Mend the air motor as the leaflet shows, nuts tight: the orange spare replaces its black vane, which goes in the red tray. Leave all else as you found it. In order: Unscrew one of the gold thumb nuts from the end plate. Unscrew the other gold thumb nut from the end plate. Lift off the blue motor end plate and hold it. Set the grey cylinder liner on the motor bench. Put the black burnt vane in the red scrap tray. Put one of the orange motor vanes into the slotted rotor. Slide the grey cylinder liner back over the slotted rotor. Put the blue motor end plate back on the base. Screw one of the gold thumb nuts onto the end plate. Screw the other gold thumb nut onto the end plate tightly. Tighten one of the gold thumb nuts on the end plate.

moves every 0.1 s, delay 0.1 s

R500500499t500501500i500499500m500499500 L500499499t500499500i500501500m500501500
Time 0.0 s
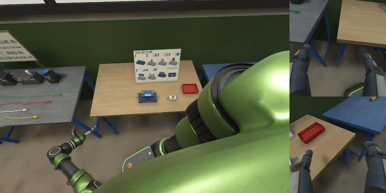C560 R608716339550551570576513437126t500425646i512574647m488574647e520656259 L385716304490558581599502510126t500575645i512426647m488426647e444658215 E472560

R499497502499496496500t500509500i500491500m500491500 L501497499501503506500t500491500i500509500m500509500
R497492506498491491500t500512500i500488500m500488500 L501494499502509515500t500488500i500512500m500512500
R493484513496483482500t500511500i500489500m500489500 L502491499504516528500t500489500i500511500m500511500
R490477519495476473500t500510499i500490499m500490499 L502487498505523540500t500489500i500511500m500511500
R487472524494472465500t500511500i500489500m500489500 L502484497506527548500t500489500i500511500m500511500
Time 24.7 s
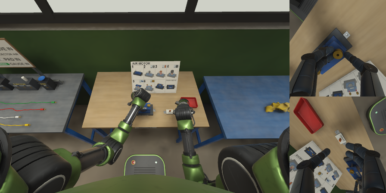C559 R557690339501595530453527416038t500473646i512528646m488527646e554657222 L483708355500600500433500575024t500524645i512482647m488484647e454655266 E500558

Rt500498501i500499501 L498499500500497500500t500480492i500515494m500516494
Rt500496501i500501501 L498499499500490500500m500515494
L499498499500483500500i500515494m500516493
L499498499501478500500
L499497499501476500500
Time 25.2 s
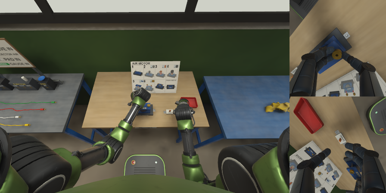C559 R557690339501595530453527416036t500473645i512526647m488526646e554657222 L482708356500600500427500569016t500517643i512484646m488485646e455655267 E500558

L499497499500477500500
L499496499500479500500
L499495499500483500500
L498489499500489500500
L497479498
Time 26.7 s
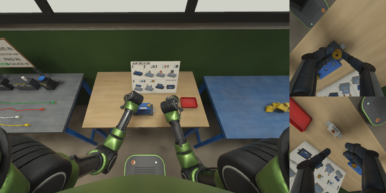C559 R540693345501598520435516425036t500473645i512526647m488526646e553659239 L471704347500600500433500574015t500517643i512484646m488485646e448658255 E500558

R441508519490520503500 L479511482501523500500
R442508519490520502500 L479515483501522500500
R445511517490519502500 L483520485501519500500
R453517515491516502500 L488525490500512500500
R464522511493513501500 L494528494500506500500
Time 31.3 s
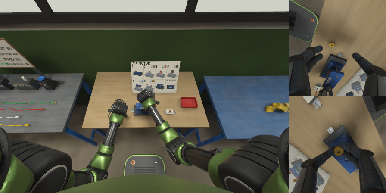C559 R506708355500600500450500413016t500484644i512516646m488517646e539655265 L454703341500599514461488591075t500547645i512454646m488454647e440658234 E500558

L472479505516496499500
R500499499500496500500 L482487503511497499500
L491493502
L497497500
hold
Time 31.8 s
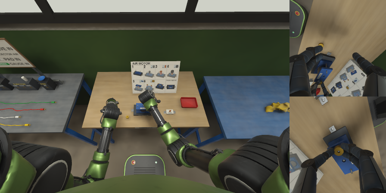C559 R507708356500600500462500407015t500484644i512516646m488517646e541655264 L445696343501595531457472586075t500547645i512454646m488454647e440657226 E500558

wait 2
Rt500511496i500491497m500491497
Rt500502500i500498500m500498500
Rt500499500i500501500m500501500
Rt500498500i500502500m500502500
Rt500498499i500503499m500503499
Rm500502500
R500499499t500499500m500502500
Rm500501500
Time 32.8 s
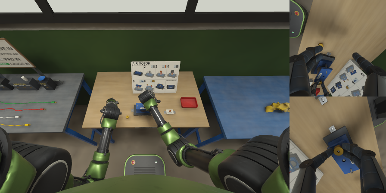C559 R507708356500600500462500408023t500480644i512519646m488520646e541656264 L445696343501595531457472586075t500547645i512454646m488454647e440657226 E500558

R496499497t500499500i500502500
R485498493t500498501i500502501
R477498484m500501501
R476498471
R487499462
R512500463t500506498
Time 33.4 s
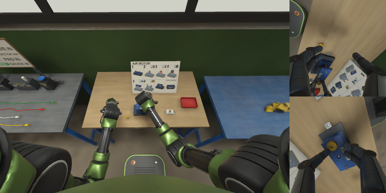C559 R501708352500600500462500408033t500472647i512522647m488522647e540656262 L445696343501595531457472586075t500547645i512454646m488454647e440657225 E500558

R531499478t500506499
R534499504t500503499
R522499524t500501500
R503500531t500499500
R488500526t500497501
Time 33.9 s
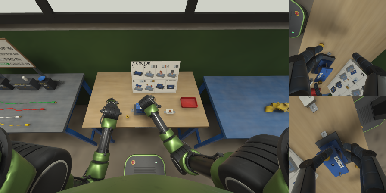C558 R507708348500600500462500408025t500480645i512522647m488522647e544657258 L445696344501595531457472586075t500547645i512454646m488454647e440657227 E500558

R475499515t500495501
R469499500t500498501
R472499478
R486499464t500505499
R512499463t500507498
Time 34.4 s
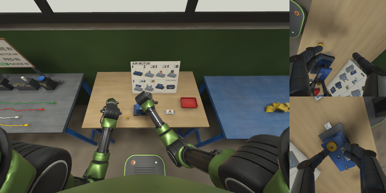C559 R501708352500600500462500408034t500471647i512522647m488522647e540656262 L445696343501595531457472586075t500547645i512454646m488454647e440657225 E500558

R532500477t500508498
R534500504
R521500525t500501500
R502500531t500499500
R487499525
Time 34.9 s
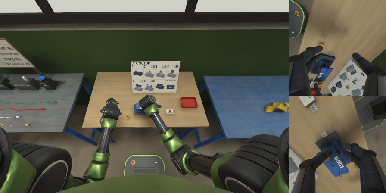C558 R507708348500600500462500408025t500479645i512522647m488522647e544657258 L445696344501595531457472586075t500547645i512454646m488454647e439657227 E500558

R475499514t500496501
R469498499t500499501
R472498478
R486499464t500505499
R512499463t500508499
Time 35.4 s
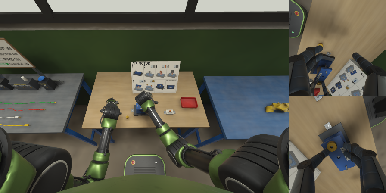C559 R501707352500600500462500408034t500471647i512522647m488522647e540656262 L445696343501595531457472586075t500547645i512454646m488454647e440657225 E500558

R532500477t500508498
R534500504
R521500524t500500499
R502500531t500499500
R487500525t500498501
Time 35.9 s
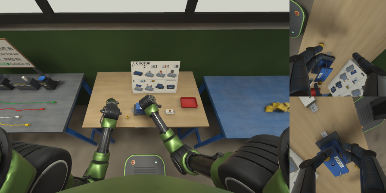C558 R507707348500600500462500408025t500479645i512522647m488522647e544657258 L445696344501595531457472586075t500547645i512454646m488454647e439657227 E500558

R475499514t500496502
R469498499t500498501
R472498477t500502500
R486499464t500505499
R512499463t500508498
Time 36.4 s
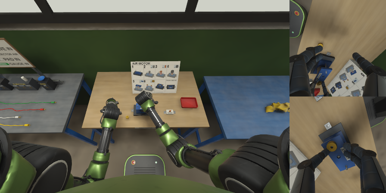C559 R501707352500600500462500408034t500470647i512522647m488522647e540656262 L445696343501595531457472586075t500547645i512454646m488454647e440657225 E500558

R532500477t500509498
R535500503t500505498
R521500524t500500499
R502500531t500498500
R487500525
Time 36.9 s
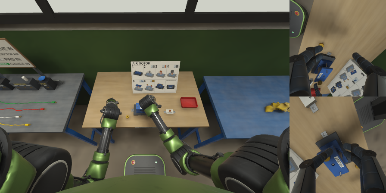C558 R508707348500600500462500408026t500479645i512522647m488522647e544657258 L445696344501595531457472586075t500547645i512454646m488454647e439657227 E500558

R475499514
R469498499t500499501
R472498477
R486498464t500505500
R511499463
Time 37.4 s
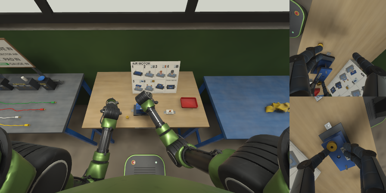C559 R501707352500600500462500408034t500471647i512522647m488522647e540656262 L445696343501595531457472586075t500547645i512454646m488454647e440657225 E500558

R532500477t500509498
R535500503
R521500524t500501499
R502500530t500499500
R491500525t500498500
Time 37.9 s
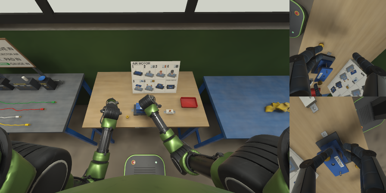C558 R508707348500600500462500408025t500479645i512522647m488522647e544657258 L445696344501595531457472586075t500547645i512454646m488454647e439657227 E500558

R488499515t500495501
Rt500497501
hold
Rt500501500
Rt500503500
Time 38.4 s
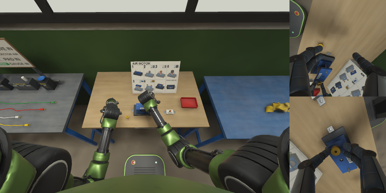C559 R506707353500600499462499408031t500474646i512522647m488522647e542656262 L445696343501595531457472586075t500547645i512454646m488454647e440657225 E500558

R499500498t500504499
R492500498t500505499
R482499496t500506499
R477499484t500506499
R479499469t500507498
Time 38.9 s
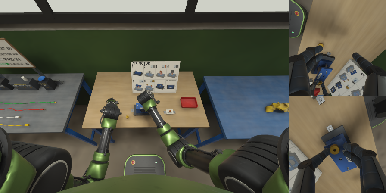C559 R504707354500600500462500408032t500473647i512522647m488522647e540656263 L445696343501595531457472586075t500547645i512454646m488454647e440657225 E500558

R499500463t500509497
R524500467t500510497
R534499491t500504499
R529499516t500498501
R511500530
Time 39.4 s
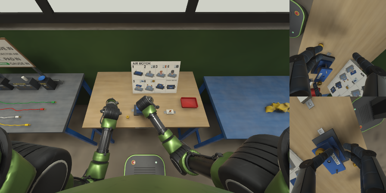C559 R505707344500600500462500408024t500481644i512522647m488522647e545658255 L445696343501595531457472586075t500547645i512454646m488454647e440657226 E500558

R495500529t500497501
R481499519t500496501
R470498509
R469499489t500501500
R476499470t500504499
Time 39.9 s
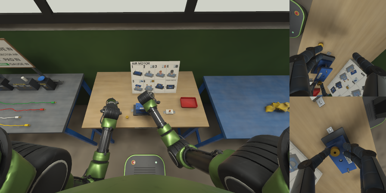C559 R504707353500600499461499408032t500473646i512522647m488522647e540656262 L445696343501595531457472586075t500547645i512454646m488454647e439657225 E500558

R498499463t500506499
R524500467t500507499
R534500492t500504499
R529500517t500501500
R511500530t500499500
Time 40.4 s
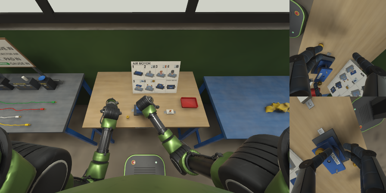C558 R505707344500600500462500408027t500478645i512522647m488522647e545658256 L445696344501595531457472586075t500547645i512454646m488454647e440657226 E500558

R495500529
R488499519t500498500
hold
hold
Rt500502500
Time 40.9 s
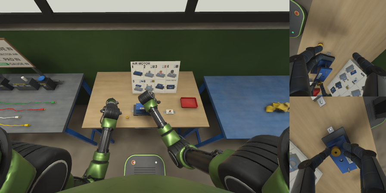C559 R506707353500600499462499408030t500475646i512522647m488522647e541656262 L445696343501595531457472586075t500547645i512454646m488454647e440657225 E500558

Rt500503500
hold
Rt500505499
hold
Rt500505499
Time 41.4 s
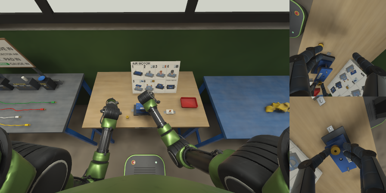C559 R505707354500600500462500408030t500474646i512522647m488522647e541656262 L445696343501595531457472586075t500547645i512454646m488454647e440657226 E500558

R501501499t500502499i500495500m500495500
R502502503
R503503505i500499500m500499500
R503502505t500507499i500498499m500498499
Rt500514496i500492497m500492497
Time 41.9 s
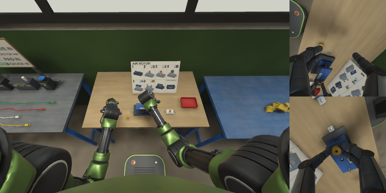C559 R506707355500600500462500408025t500476645i512518647m488518647e541656263 L445696343501595531457472586075t500547645i512454646m488454647e440657226 E500558

Rt500520492i500486494m500486494
R500499499500497500500t500501500i500499500m500499500
R500498499501489500500t500506498i500493498m500493498
R500498499501482500500t500513495i500487496m500487496
R500498499500477500500t500518492i500485494m500484494
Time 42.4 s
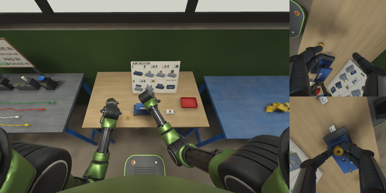C559 R506708356500600500465500406018t500482644i512517646m488517646e541656263 L445696343501595531457472586075t500547645i512454646m488454647e440657226 E500558

R500498499500477500500i500485494
R500497500500477500500
R500496500500480501500t500517493
R500495499500484501500m500485494
R501489498500489501500
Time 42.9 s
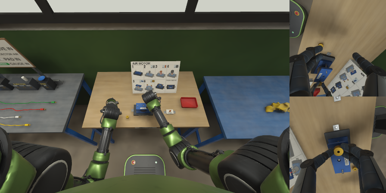C559 R506707356500600499496499400016t500483644i512515646m488516646e543656261 L445696343501595531457472586075t500547645i512454646m488454647e440657226 E500558

R503478497500495500500
R511477491500503500500 L506500501499502501500
R525488482500512500500 L519502504497505502500
R538504472500519500500 L535503508494508503500
R545515466500523500500 L550504511491512503500
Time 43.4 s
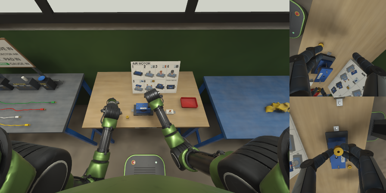C559 R509701354500600500501500400015t500483644i512515646m488516646e545657258 L447696344501595530459473587075t500547645i512454646m488454647e440657227 E500558

R546521466500523500500 L558504514490514504500
R543524469500521500500 L562505515489515503500
R534527475500517499500 L563506515489515503500
R521529484500511499500 L563506515488516502500
R510530492 L562506515488516502500
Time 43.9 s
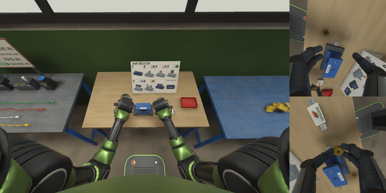C559 R526709341499600500471499404015t500483644i512515646m488516646e552659244 L469699349500599517477484596075t500547645i512454646m488454647e442659243 E500558

R503530496 L560507515489515501500
R501529498 L553512513490513500500
R500529498 L539520509493510500500
R500528499 L523526504
R499526499 L511527501498503499500
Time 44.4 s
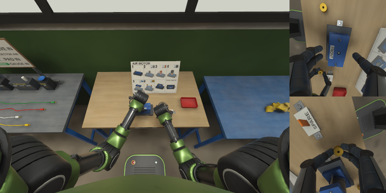C559 R529722339500600499467499406015t500483644i512515646m488516646e553659242 L492703355499600502497498600075t500547645i512454646m488454647e452656260 E500558

R499521499 L503522499
R499513498 L500513499
L499506499
R500501499
hold
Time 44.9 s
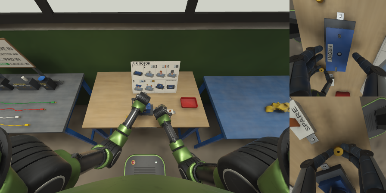C559 R529730339500600499467500406015t500483644i512515646m488516646e552659243 L495712355500600500499500600075t500547645i512454646m488454647e453656262 E500558

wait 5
L499500499
hold
hold
Rt500509497i500491497m500491497 L499501499501500500500t500492500i500508500m500508500
Rt500501500i500499500m500499500 L499503499t500488500i500512500m500512500
Rt500499500i500501500m500501500 Lt500488500i500512500m500512500
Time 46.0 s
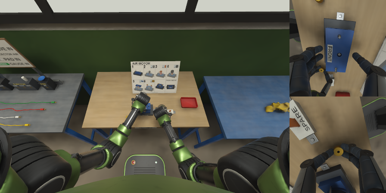C559 R529730339500600500467500406016t500483644i512515646m488516646e552659243 L494712355500600500499500600073t500545645i512455646m488455647e453656262 E500558

Rt500498500i500503500m500503500 Lt500495500i500504500m500504500
Rt500497500i500504500m500504500 Lt500489498i500508499m500508499
Rt500493500i500509500m500509500 L500500499t500481495i500514497m500514497
Rt500483501i500517500m500517500 Lt500479495i500516497m500516497
Rt500476501i500523500m500523500 Lt500478494i500518496m500518496
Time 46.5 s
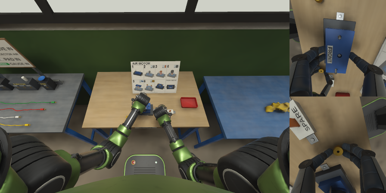C559 R529730339500600500467500406026t500478644i512521646m488521646e552659243 L494713355500600500499500600054t500535645i512464646m488464646e453656262 E500558

Rt500480501i500520500m500520500
Ri500513500 Li500518497
hold
Rt500498500 L500498499
L500491499
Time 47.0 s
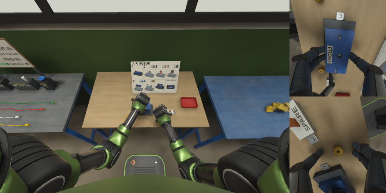C559 R529730339500600500467500406074t500454646i512545646m488545646e552659243 L494713355500600500499500600053t500535645i512465646m488465646e453656262 E500558

R500498499i500501500 L500483499
R500488499 L500475499
R500477499 L500473499
R500467499 L499471499
R499463499 L497471498
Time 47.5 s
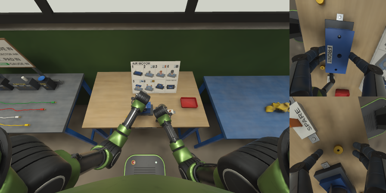C559 R529727339500600500467500406075t500453646i512546646m488545646e552659242 L494707355500600501499499600053t500535645i512464646m488464646e453656261 E500558

R498460500500501501500 L487471497502498500500
R494460502501502501500 L474473495504495501500
R483465507504507504500 L457480493506492501500
R470472512506511506500 L443487491507489501500
R459479517507515509500 L434492490509488500500
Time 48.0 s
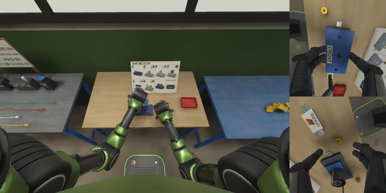C559 R527711340498600501464501407075t500453646i512546646m488545646e552659242 L488696354499600504495496600053t500535645i512464646m488464646e450657258 E500558

R455483519508516511500 L430494489510487500500
R453486520508517512500 L430494489510487500500
R454487520508517512500 L430494489510487500500
R454488520507517513500 L431494489510487500500
R456490519506517513500 L432494489510487500500
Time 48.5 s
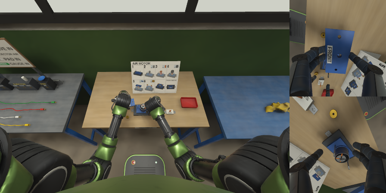C559 R510704348486598514444503417075t500453646i512546646m488545646e549658250 L460693351498599517477483596053t500535645i512464646m488464646e443659243 E500558

R465502515505513511500 L434495489509488499500
R476516510503509507500 L437495490509489499500
R488527505502505504500 L447495491508490499500
R495531501501502502500 L460496493506492500500
R499530499 L477497495504495500500
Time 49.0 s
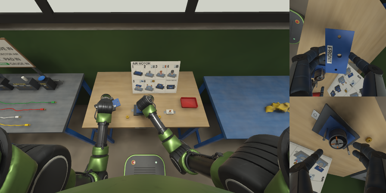C559 R496707355476594523430500428075t500453646i512546646m488545646e544657256 L433692348497596529462472588053t500535644i512464646m488464646e443658231 E500558

R501526499
R501518499
L500499499
hold
hold
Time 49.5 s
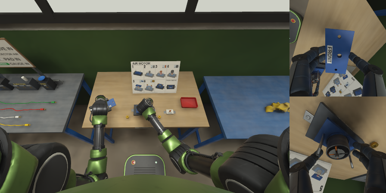C559 R495716355476594524430500429075t500453646i512546646m488545646e543657257 L427691347496595532458469585053t500535644i512464646m488464646e443658229 E500558

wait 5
L501498499
hold
L502498499
hold
L501499499
hold
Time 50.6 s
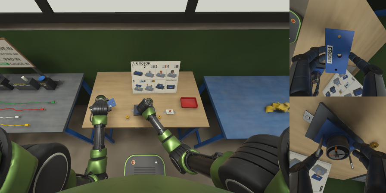C559 R495717355476594524430500429075t500453646i512546646m488545646e544657257 L427691347495595532458469585053t500535644i512464646m488464646e443658229 E500558

hold
R501501499t500508500i500491500m500491500
R501503500t500512500i500488500m500488500
Rt500511500i500489500m500489500
Rt500504500i500496500m500497500
Rt500509498i500493499m500493499
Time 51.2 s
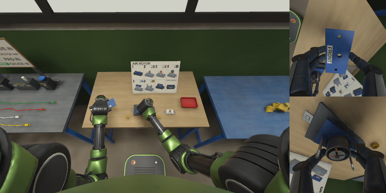C559 R496717355476594524430500429055t500463646i512536647m488536646e543657257 L427691347495595532458469585053t500535644i512464646m488464646e443658229 E500558

Rt500515496i500489498m500488498 Lt500479496i500519496m500519497
Rt500515496i500488498m500487498
Rt500516497i500486498m500485498
hold
Rt500515497
Rm500487498
R501497499t500514497i500488498
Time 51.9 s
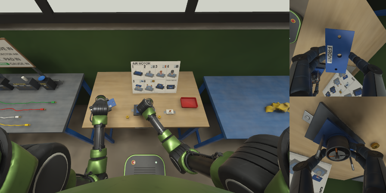C559 R496718355476594524430500429052t500466645i512534646m488534647e544657257 L427691347495595532458469585053t500535645i512465646m488465647e443658229 E500558

R501488499t500513498m500488498
R501477499t500512498i500489498m500489498
R501468499
R500465498
R500463498
R501463500
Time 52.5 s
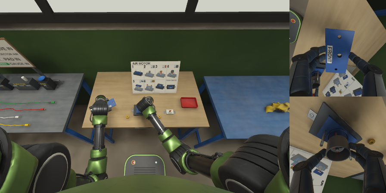C559 R496709355476594524430500429052t500465645i512534646m488534647e544657256 L427691347495595532458469585053t500535645i512465646m488465647e443658229 E500558

R507464504
R515468510
R530481521
R543494531
R552505537
